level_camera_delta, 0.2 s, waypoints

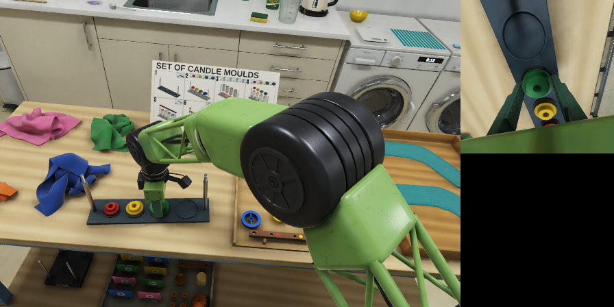R -147 736 549, 0 100 0, 7 0 -100, 51. Base. Camera 760, 5 68 73, 100 -8 0

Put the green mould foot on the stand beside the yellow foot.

R500504500499501500490 B500500500
